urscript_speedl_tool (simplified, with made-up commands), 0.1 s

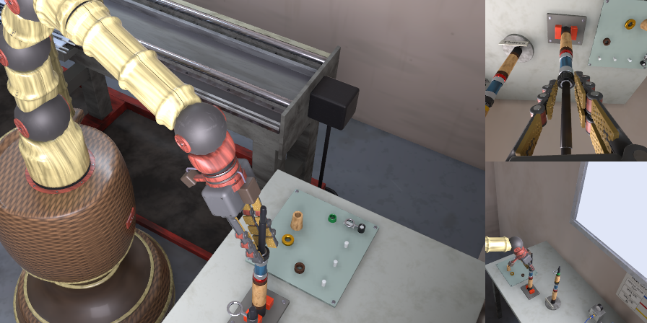R 32 908 601, 35 92 -18, 42 2 91, 28. Camera 1166, 0 75 67, 100 0 0

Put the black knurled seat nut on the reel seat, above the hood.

speedl(in_tool([-0.004, 0.010, -0.007, 0.59, 0.03, 1.49]), a=5)
rq_move(215)
